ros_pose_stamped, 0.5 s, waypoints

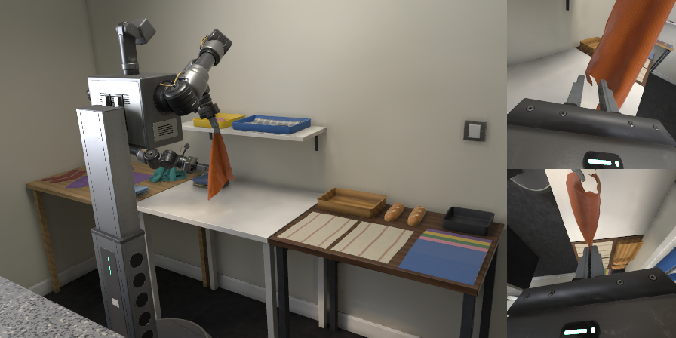R 448 -56 1211, 9 -37 -93, 97 23 0, 2. L 453 21 1012, 58 -77 -26, -80 -60 0, 27. Base. Camera -1066 -1552 1645, 73 62 -29, 63 -77 -6
right_pose: {position: {x: 0.4484, y: -0.0562, z: 1.2112}, orientation: {x: 0.609, y: 0.770, z: -0.118, w: 0.152}}
right_gripper: {position: 0.0019}
left_pose: {position: {x: 0.4534, y: 0.0214, z: 1.0119}, orientation: {x: 0.709, y: -0.354, z: 0.547, w: 0.270}}
left_gripper: {position: 0.0268}
base: {forward: 0.0000, left: 0.0000, turn_left: 0.000}

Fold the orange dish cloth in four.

right_pose: {position: {x: 0.4483, y: -0.0561, z: 1.2113}, orientation: {x: 0.609, y: 0.770, z: -0.118, w: 0.152}}
right_gripper: {position: 0.0000}
left_pose: {position: {x: 0.4682, y: 0.0026, z: 1.0056}, orientation: {x: 0.710, y: -0.354, z: 0.546, w: 0.269}}
